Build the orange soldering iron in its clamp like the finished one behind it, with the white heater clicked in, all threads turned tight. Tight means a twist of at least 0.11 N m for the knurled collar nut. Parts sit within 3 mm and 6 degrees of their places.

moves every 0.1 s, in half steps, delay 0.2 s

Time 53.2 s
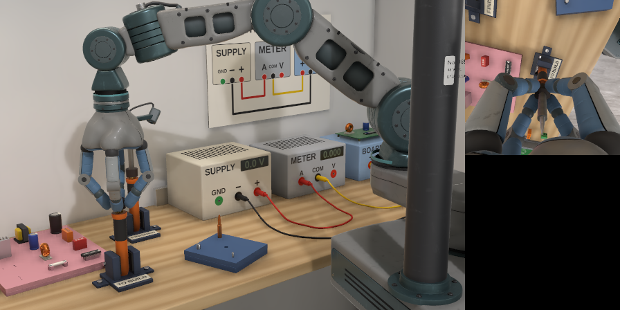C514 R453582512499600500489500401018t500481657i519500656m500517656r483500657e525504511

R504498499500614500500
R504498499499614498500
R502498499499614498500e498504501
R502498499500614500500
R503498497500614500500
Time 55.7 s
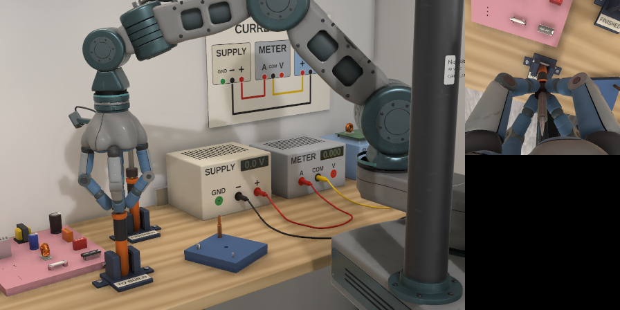C514 R453582512500600500599500515018t500481657i519500657m500518656r483500657e523499508

Ri485498492r516498492
Ri485498492r516498492
Ri485498492r516498492
R500496500i485498492r516498492
Ri485498492r516498492
Ri485498492r516498492
Ri485498492r516498492
Ri485498492r516498492
Rt500505497i492499496m500493496r508499496
R500498500502498501500t500499500i501500500m500499500r501500500
R500498500500484500500t500498500i502500500m500502500r498500500
R500498500500464500500t500496500i504500500m500504500r496500500
R500498500500438500500
R502500501500414500500t500498500i501500500
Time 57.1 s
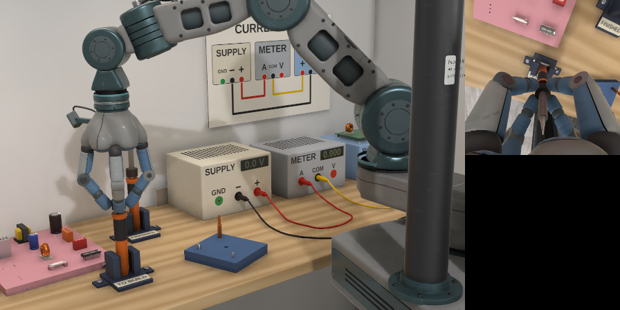C514 R453581513500600500596500527024t500478657i522500657m500521657r480500658e523499508

R502500501500398500500
R500500500500394500500m500501500r497500500
R500500500500394500500i501500500m500502500
R500500500500392500500t500499501
R502500501500392500500m500502501
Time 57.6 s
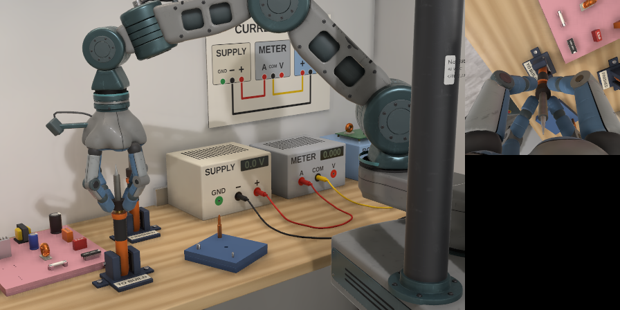C514 R453581512500600500540500591028t500476657i523500657m500523657r476500657e524500509

R502500501500394500500t500499500e503510505
R500500500500394500500i501500501
R500500500500392500500
R500500500500392500500
R500500500500394500500
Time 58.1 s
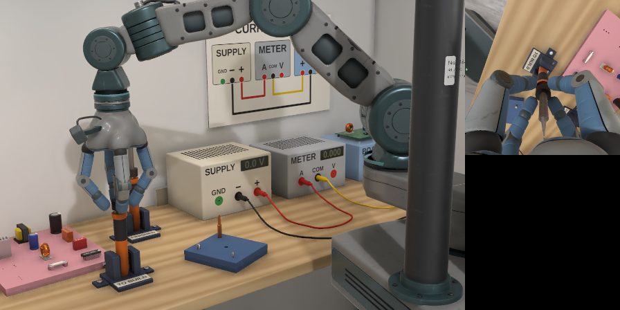C514 R453581513500600500447500585032t500475657i525500658m500525658r475500658e524501510

R500498500500394500500
R500500500500394500500
R500500500500392500500
R500500500500392500500
R500500500500394500500e501512504
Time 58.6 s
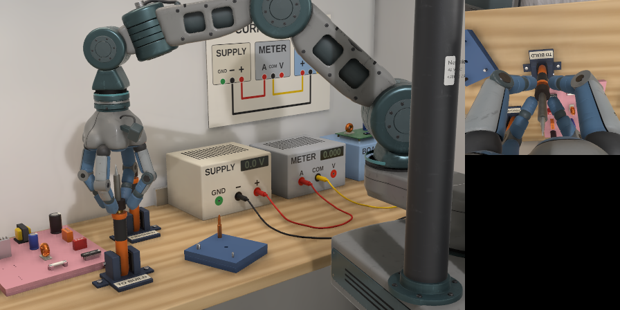C514 R453581513500600500400500504032t500475657i525500658m500525658r475500658e524502510

R502500501500394500500
R502500501502394501500
R500500500502392501500
R499500498500392500500
R500500500500394500500
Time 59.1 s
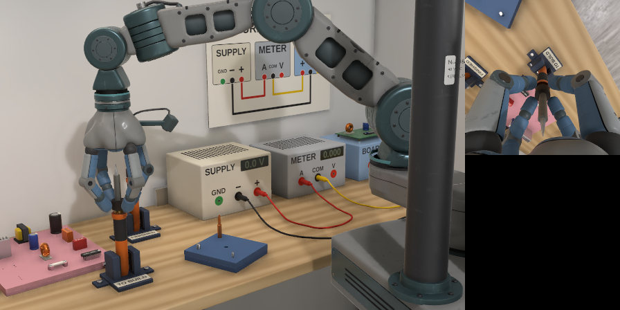C514 R453581512500600500440500420032t500475657i525500658m500525658r475500658e525504511

R502500501500394500500
R500498500500394500500
R500498500500392500500
R500500500502392501500
R502500501502394501500e504508499
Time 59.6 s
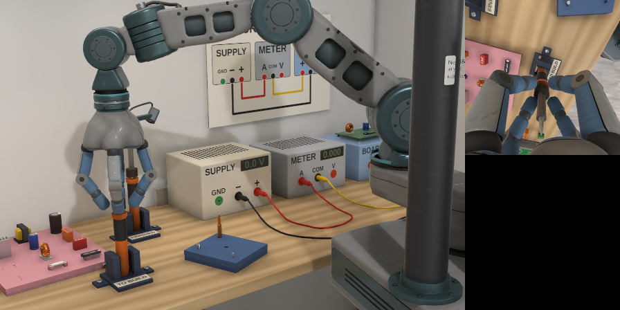C514 R453581513500600500533500405032t500475657i525500658m500525658r475500658e525504511

R500500500500394500500
R500500500500404500500
R500500500500422500500
R500498500500450500500
R500500500500478500500
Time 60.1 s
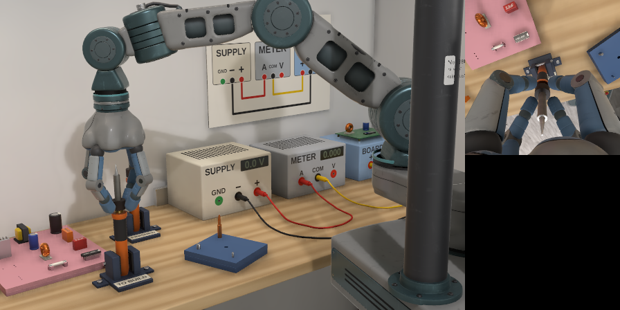C514 R453581512500600500594500465032t500475657i525500658m500525658r475500658e525506511

R500500500
hold
hold
Rt500504500i494500500m500494500r505500500
R500500500500502500500
R500500500500504500500t500505500i494500500m500494500r505500500
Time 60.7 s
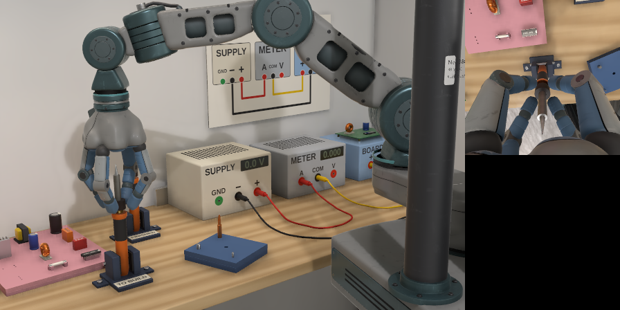C514 R453581512500600500597500474030t500476657i524500658m500524658r476500658e525506511

R500500500500508500500t500505500i499500499m500494500r505500500
R500500500500526500500t500501500i497500499m500498499r501500499
R502500501500548500500t500506497i488500494m500489494r510500495
R502500501500576500500t500511494i480500490m500482490r517500491
R500500500500596500500t500513493i479500489m500480489r519500490e502502501
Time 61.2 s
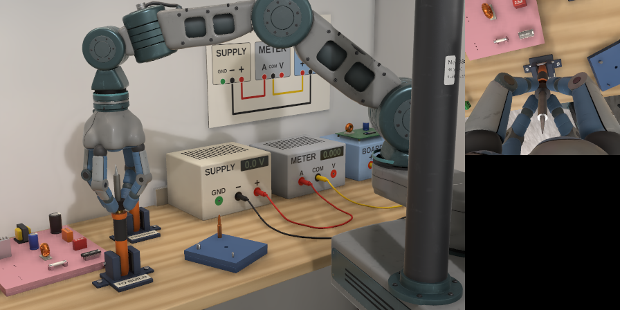C514 R453581512500600500590500456021t500479658i521500658m500519658r480500657e525505511

R500500500500604500500t500514492i478500488m500479488r521500488
R502500501500606500500t500515492i476500487m500477487r523500487
R502498501500606500500
R502498501500606500500
R502498501500608500500t500514493
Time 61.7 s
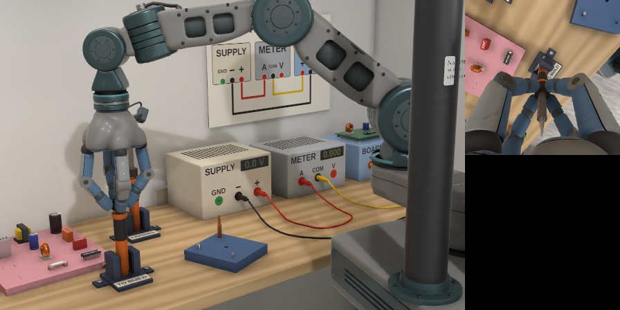C514 R453582512500600500520500402018t500481656i518500657m500518657r481500657e525505511

R502498501500608500500
R502498501500606500500e500500500
R502498501500606500500
R502498501500608500500
R502498501500608500500
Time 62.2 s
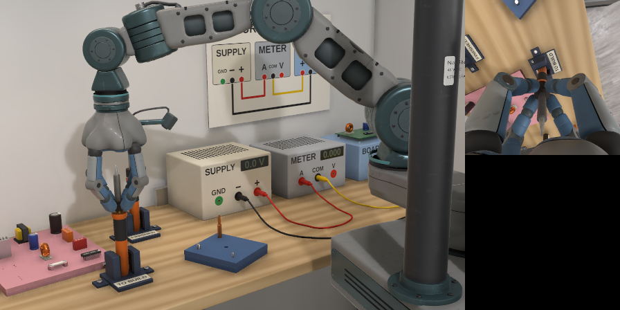C514 R453582513500600500431500428018t500481656i518500657m500518657r481500657e525504510

R502498499500606500500
R502498499498606499500
R502498499498606499500
R502498499500606500500e500500500
R502498499500606500500
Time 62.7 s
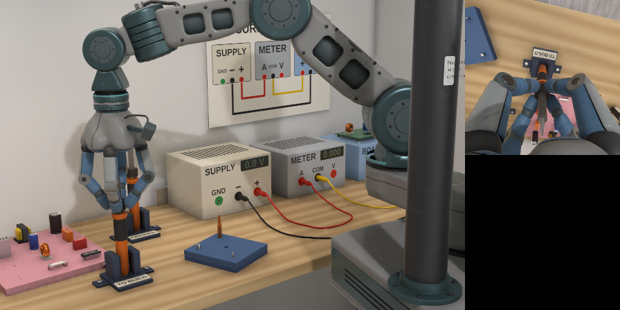C514 R453582513500600500401500517018t500481656i518500657m500518657r481500657e524502510

R502498499500606500500
R502498499500608500500
R502498499500608500500
R502498499500606500500
R502498499498606499500
